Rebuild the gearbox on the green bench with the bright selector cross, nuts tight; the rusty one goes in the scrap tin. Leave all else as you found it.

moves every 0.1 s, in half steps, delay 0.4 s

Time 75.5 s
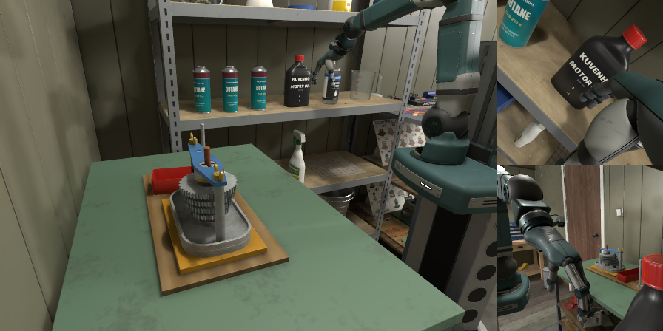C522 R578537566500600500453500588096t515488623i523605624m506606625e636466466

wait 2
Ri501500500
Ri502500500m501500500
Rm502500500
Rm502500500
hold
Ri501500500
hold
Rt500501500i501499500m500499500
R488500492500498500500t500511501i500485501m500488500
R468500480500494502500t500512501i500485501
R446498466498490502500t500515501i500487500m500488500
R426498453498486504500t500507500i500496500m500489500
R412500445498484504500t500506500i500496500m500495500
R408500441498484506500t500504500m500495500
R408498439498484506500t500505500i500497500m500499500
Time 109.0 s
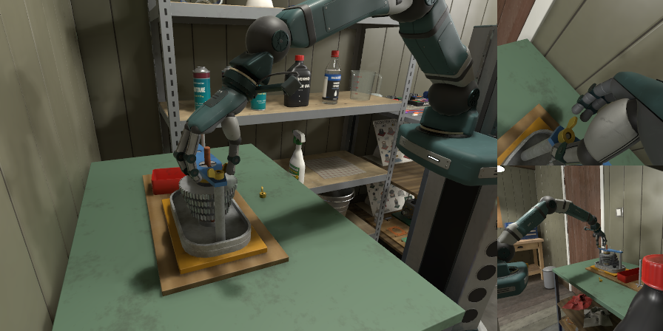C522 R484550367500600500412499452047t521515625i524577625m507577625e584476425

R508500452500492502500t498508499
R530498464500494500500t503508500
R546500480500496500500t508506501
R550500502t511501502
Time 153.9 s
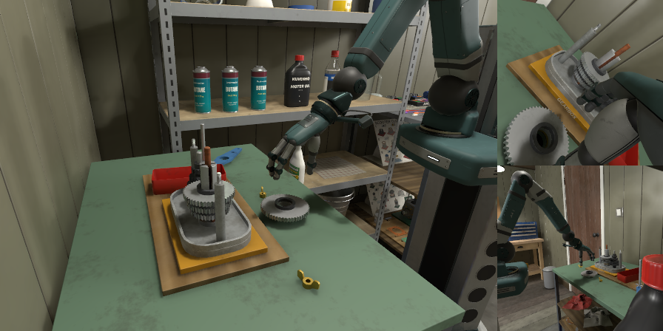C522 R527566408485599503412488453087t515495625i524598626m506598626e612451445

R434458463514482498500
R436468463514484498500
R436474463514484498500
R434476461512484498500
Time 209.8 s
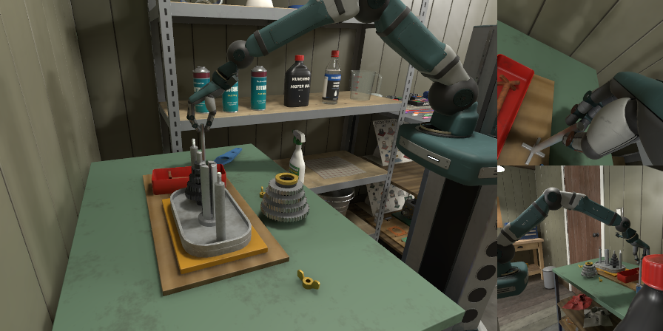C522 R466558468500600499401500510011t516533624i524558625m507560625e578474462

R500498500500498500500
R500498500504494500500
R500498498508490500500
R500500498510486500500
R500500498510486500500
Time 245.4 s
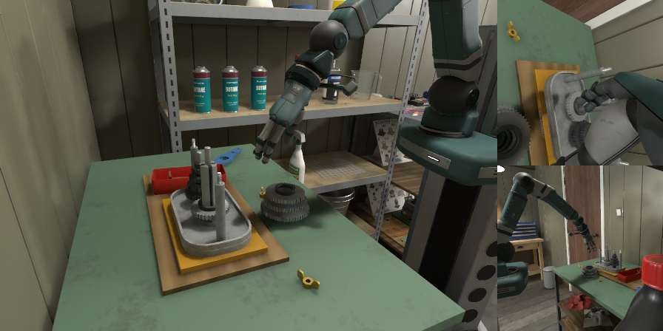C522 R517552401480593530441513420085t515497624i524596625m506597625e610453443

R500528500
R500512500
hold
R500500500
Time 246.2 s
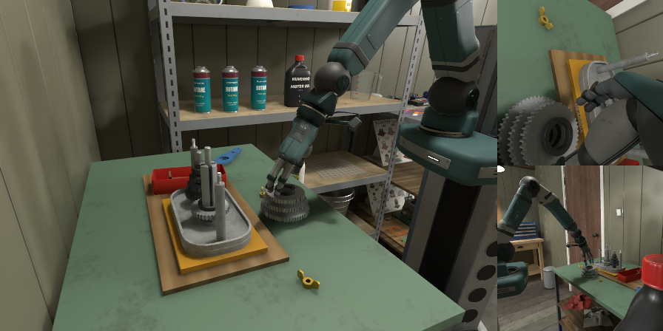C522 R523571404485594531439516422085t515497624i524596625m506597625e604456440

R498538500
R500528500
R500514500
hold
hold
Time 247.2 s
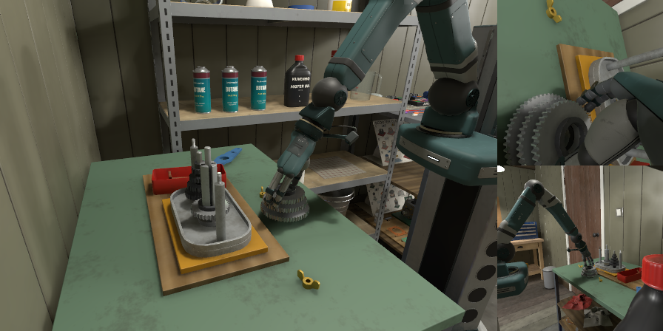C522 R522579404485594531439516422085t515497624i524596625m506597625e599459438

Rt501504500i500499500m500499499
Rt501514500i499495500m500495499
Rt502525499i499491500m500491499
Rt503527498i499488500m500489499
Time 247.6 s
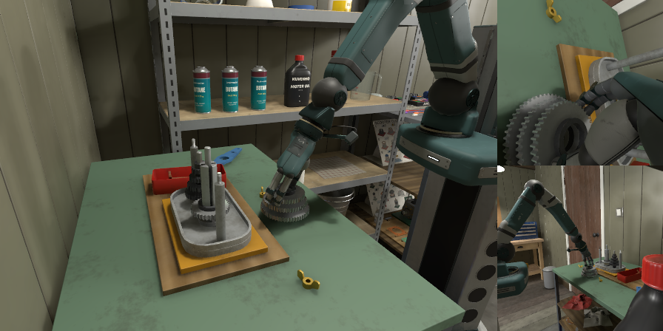C522 R522579404485594531440516422068t514504624i524587625m507588626e599459437

Rt503529497i499486499m500486498
R500500498i499486499
R502486498
R502466498t504528497
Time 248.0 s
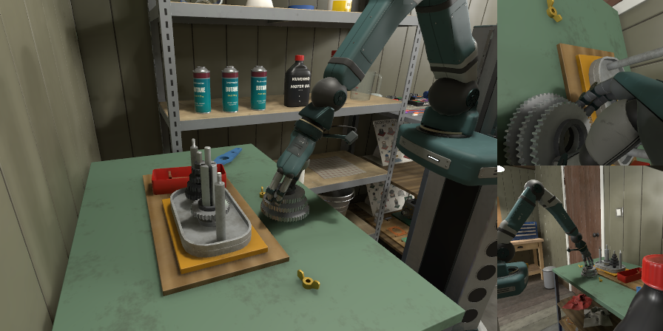C522 R522579404485594531440516422066t513506624i524586625m507587625e599459438

R500440498
R498418498
R492410496t500528497
R482410492
R462414484
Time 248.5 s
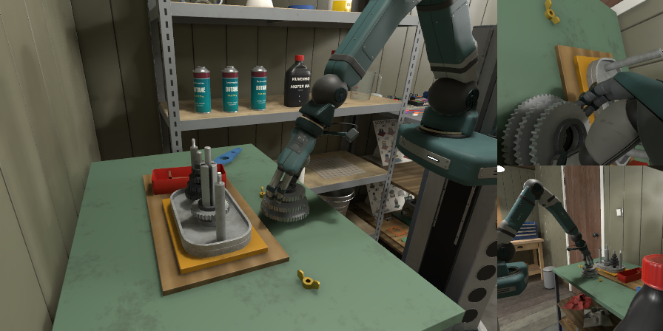C522 R522576404485594531440516422065t515506625i524586626m507586625e601458438

R444418474
R428430463
R418444459500498500500
R410456457
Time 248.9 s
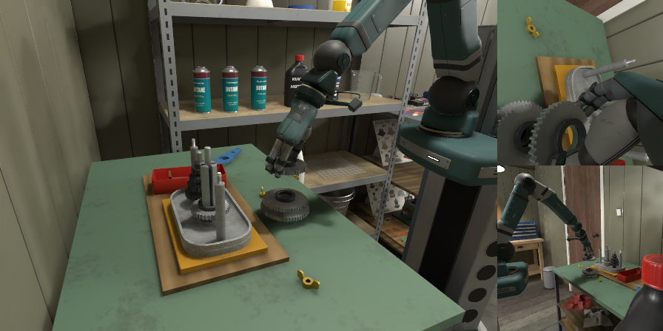C522 R520558403484594531440515422064t516506625i524586625m507586625e609453442

R410460457
R416464459
R426468463t499528497
R438478467
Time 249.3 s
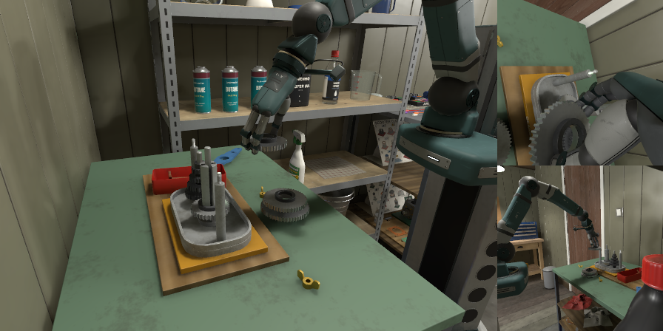C522 R506543395485594531440516422064t516506625i524586626m507586625e603457439

R450490474
R470510486500498502500
R488524496
R498520500
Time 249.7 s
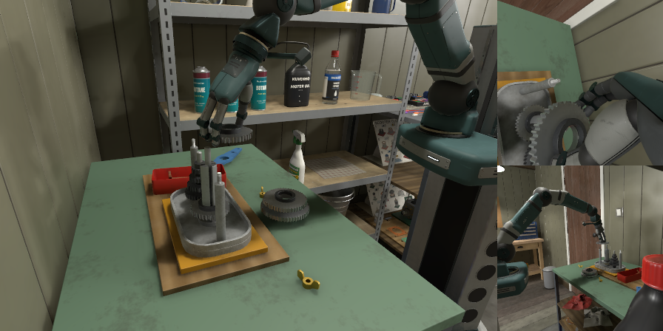C522 R488537386485594531440516421064t516506625i524586626m507586625e589468432

R500508500
hold
hold
hold
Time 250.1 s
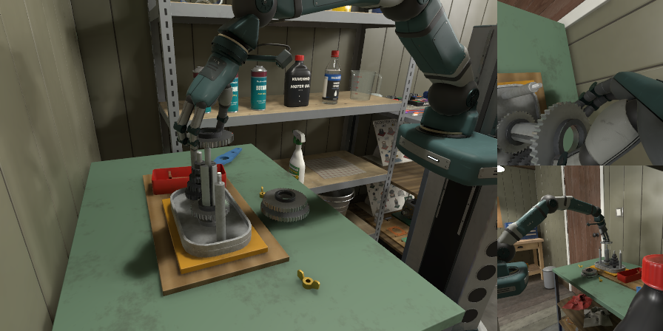C522 R481539382485594531441516421064t514507625i525586626m507586625e583475429

R500496502
hold
R500496504
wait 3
R500512500502498500500
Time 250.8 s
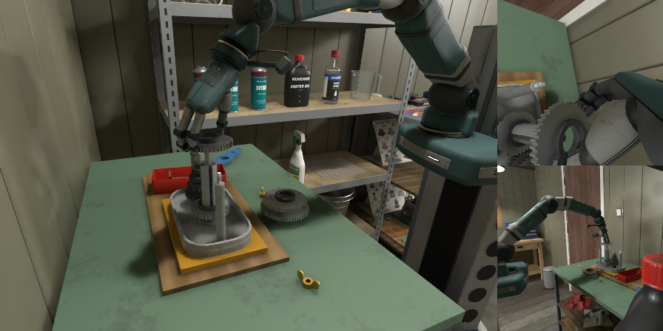C522 R481540382484594531441516421064t514507625i525586626m507586625e583475429

R498528500502496500500
R498538500
R500538500
R502528502
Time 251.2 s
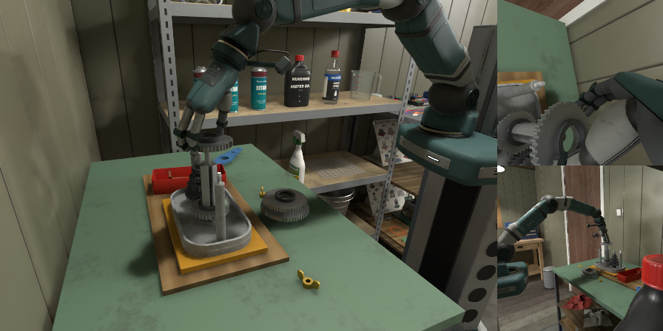C522 R480541382484594531441516421064t514507625i525586626m507586625e583475429

R502522502
R500524502
R500534502t502527497
R500550502
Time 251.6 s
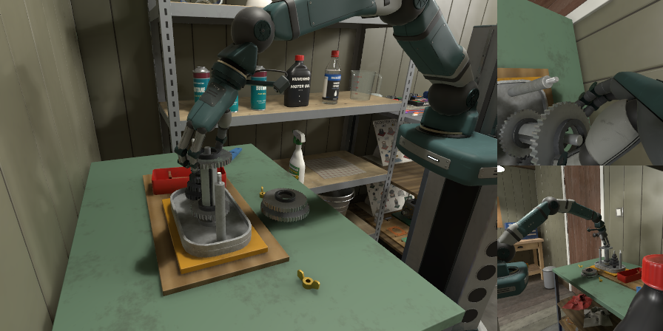C522 R480549382484594531442517420064t514507625i525586626m507586625e581477428

R500560502
R502562502
R502556502
R502540502
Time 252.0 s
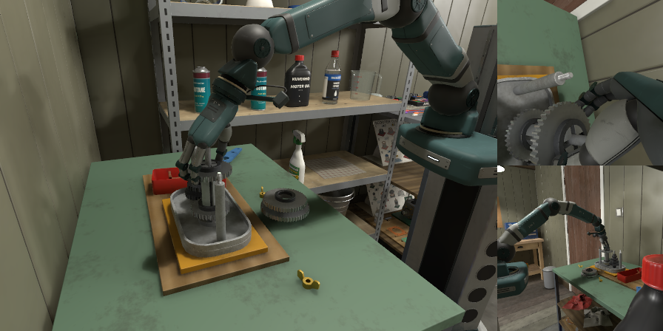C522 R480556382483594531442516420064t514507625i525586625m507586625e580479428

R502524502
hold
hold
hold
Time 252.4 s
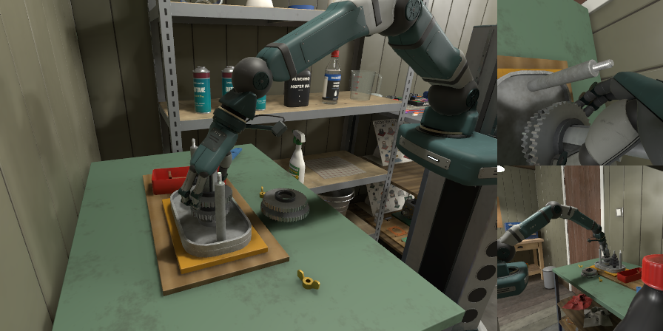C522 R480570382483594531442516420064t515507625i525586625m507586625e578483427

R500500502t500514499i499493500m500493499
R500502502t500501500i500500501m500499500
Rt500498500i500502500m500502500
R500496502t500496500i500504500m500504500
R500474502t500491500i500509499m500510500
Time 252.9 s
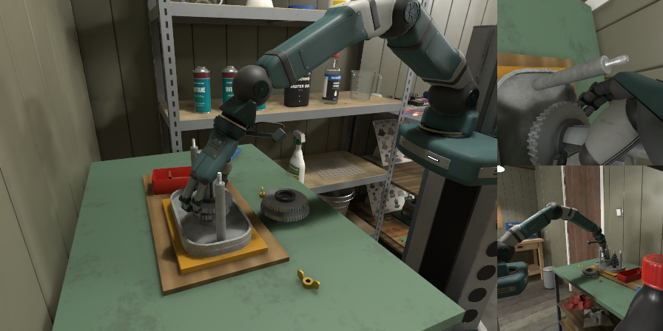C522 R480572382483594531442516420065t515507625i525586625m507586625e577484426

R500450500i499509500m500510500
R502432500t500495500i499506500m500506500
R500422500500500500500i499501500m499501500
R500416502i500499500
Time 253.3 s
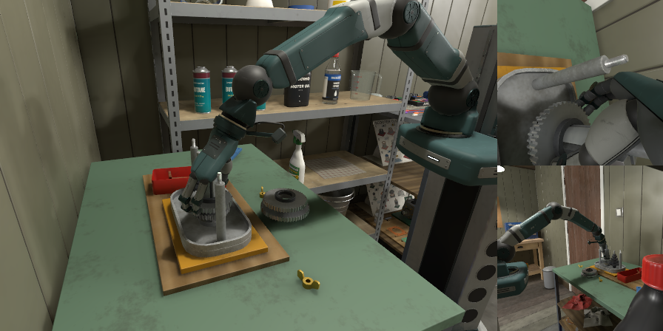C522 R480571382484593531442517420071t515503625i525590626m507590626e577484426

R500416502
R500418502t501501500
R506422502
R528442514
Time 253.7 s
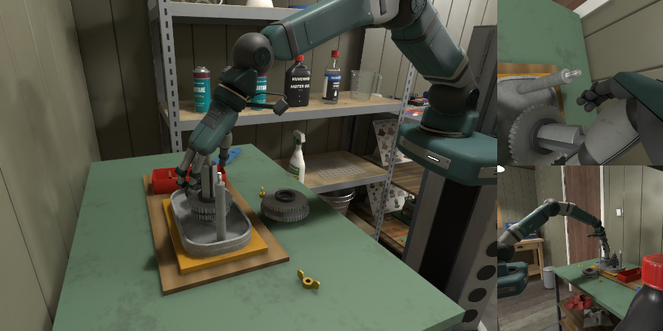C522 R480556382483593531442516420086t514496625i524597626m507597626e580479428

R552466526
R574496539498502500500
R586518543
R592532545500502500500
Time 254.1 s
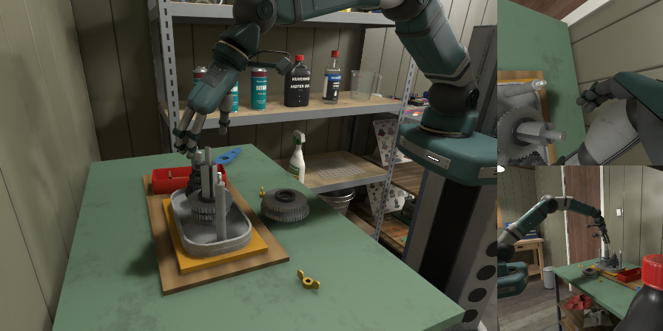C522 R481539383483593531442516420084t515497625i524596626m506597626e583475429

R592538547500502498500
R590546545500504498500
R584556541
R570570535500502498500
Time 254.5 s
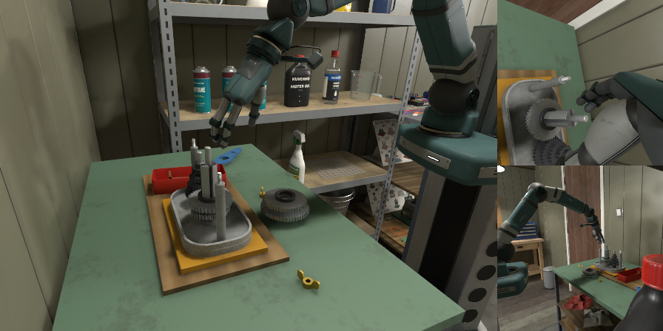C522 R498539391483594531441515421084t515497625i524596626m506597626e596462435

R554586526
R530594514
R510594506
R500578502
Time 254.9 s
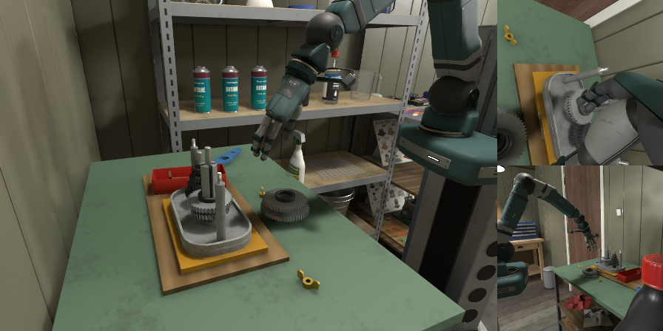C522 R516550401483594530440514422084t515497625i524596626m506597626e609453442

R500556500
R502530500
R502512498
R500504498
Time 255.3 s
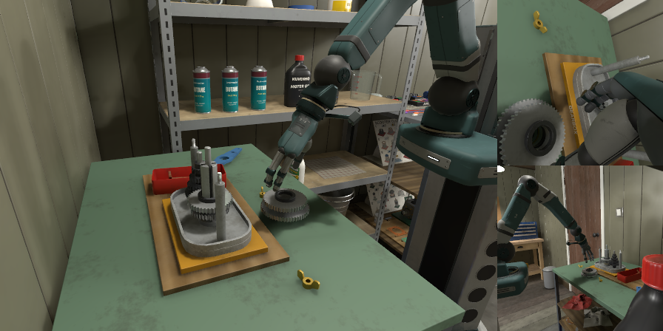C522 R522570404484594531439515422084t515497625i524596626m506597626e605455440

hold
hold
hold
hold
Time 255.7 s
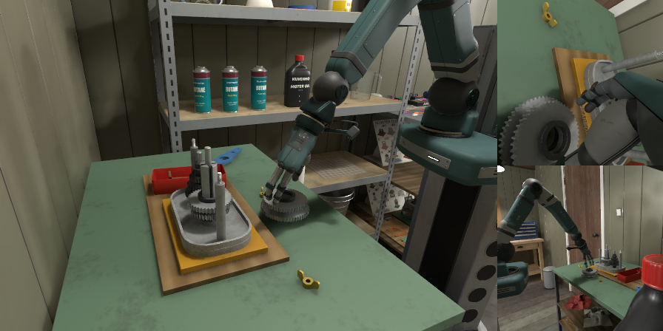C522 R522576403484594530439515422084t515497625i524596626m506597626e601458438

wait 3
R500518500
R500536502
R498538504500502500500
R500528502
R502516500
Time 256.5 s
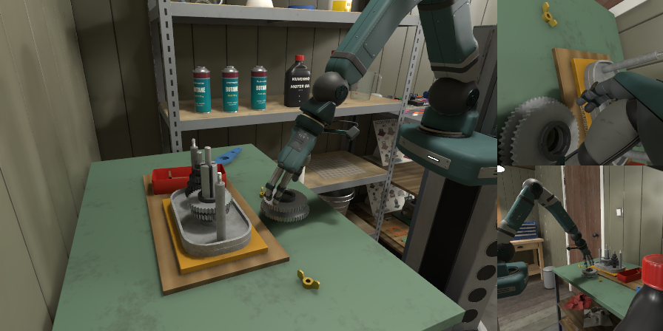C522 R522576403484594530439515422084t515497625i524596626m506597626e601458438

hold
hold
hold
R500502500t500511500i500489500m500489500
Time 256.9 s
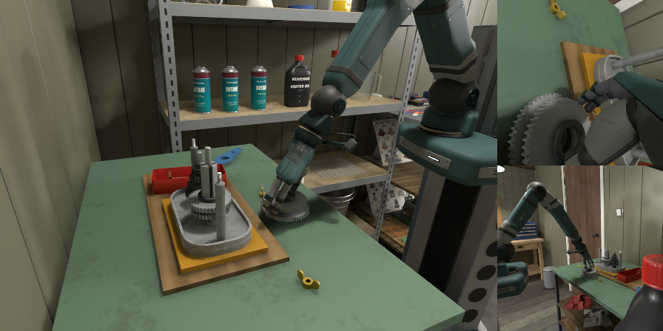C522 R522584404485594530439515422084t515497625i524596626m506597626e597461436

hold
Rt500511500i500489500m500489500
Rt501503500i499500500m500499499
R500502500t501517501i499495501m500494499
Rt502529498i499489500m500489498
Rt502533498i499485500m500486498
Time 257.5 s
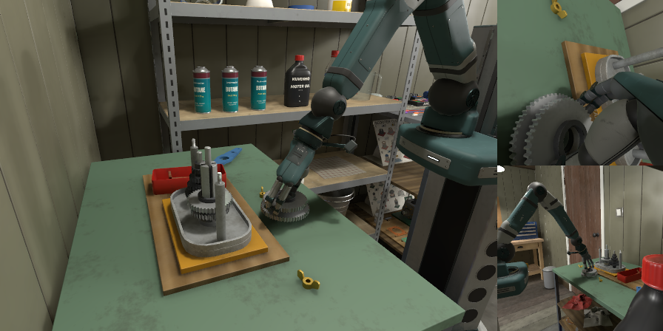C522 R522584404484594530439515422073t514502625i524590626m506591626e596461436

Rt502533496i499483499m500484497
R500500498m500483497
R502486498
R502468498
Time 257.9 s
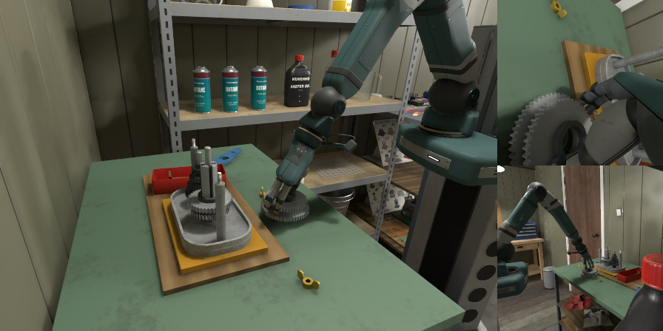C522 R522584404485594531439515422071t515504625i524590626m506590625e596461436

R500440498
R500418498
R498412498
R496412498
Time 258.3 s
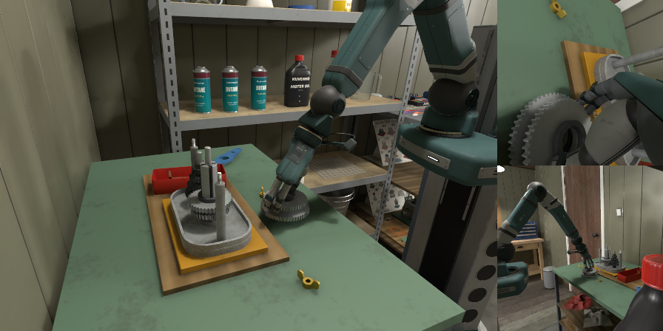C522 R522583404485594531439516422070t516505625i524590626m506590625e597461436

R488412496500500500500
R478410490
R460412482
R442420474t499532496
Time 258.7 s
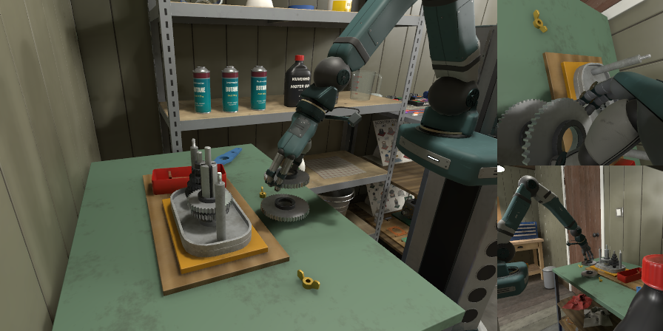C522 R522566403484594530439515422070t516505625i524590626m506590625e605455440

R426436465
R418448459500498500500
R412460457
R410468457
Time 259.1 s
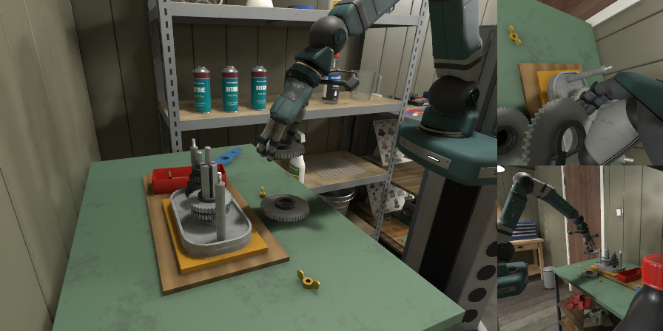C522 R515548400484594530439515422070t516505625i524590626m506590625e610453442

R416474461
R426478463
R440486470
R452496478
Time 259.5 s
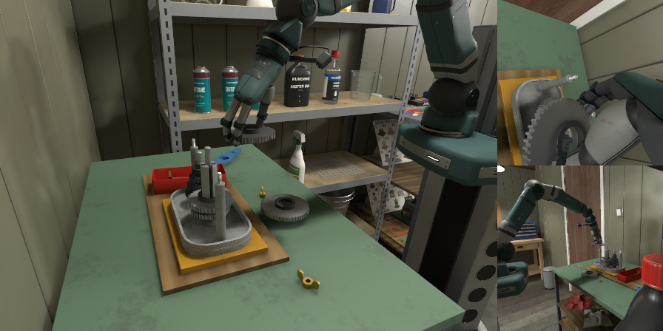C522 R498538391485594530440515422070t515505625i524590626m506590625e599459437

R472512488
R490524496500498502500
R498520500
R500506502
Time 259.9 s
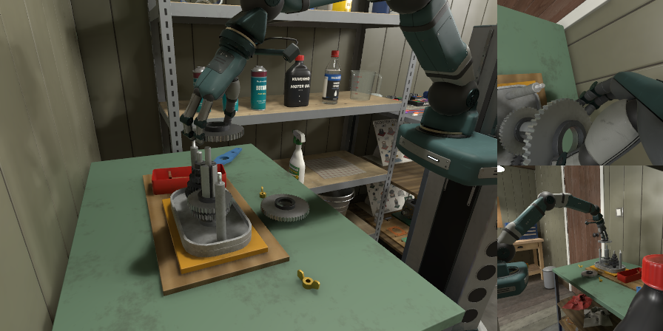C522 R483536383485594530440515422070t515505625i524590626m506590625e586471431

hold
hold
hold
hold
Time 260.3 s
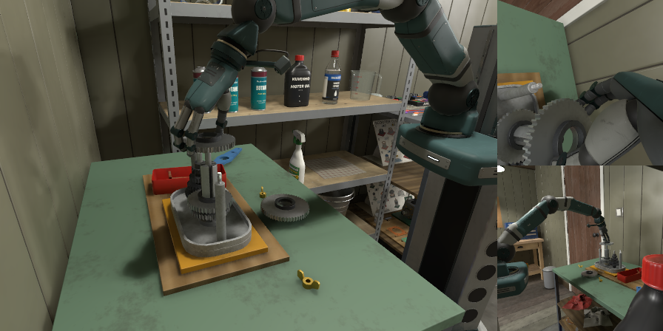C522 R480540382484594530440515421070t515505625i524590626m506590625e582476429

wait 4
R502512502502498500500
R500530502504494500500
R500540502
R500536502502498500500t499531496m500483498
R502528502
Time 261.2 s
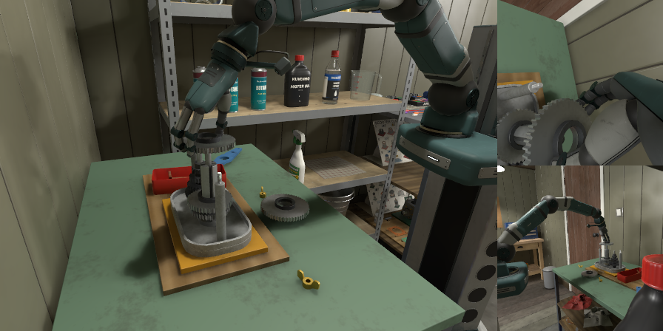C522 R480541382484594530440515421070t515505625i524590626m506590625e582476429

R500524502
R500530502
R502544502
R502554502
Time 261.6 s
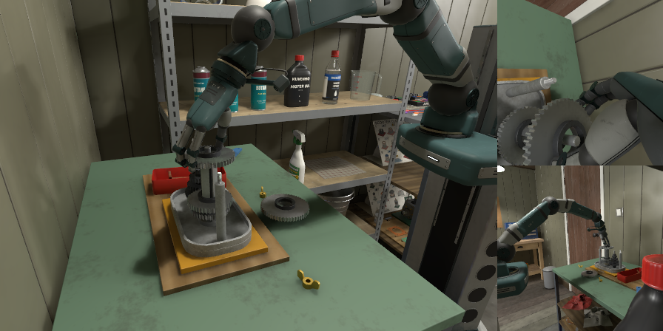C522 R480549382483593531442516420070t515505625i524590626m506590625e581477428

R500558502
R500544502
R500524502
R502508502
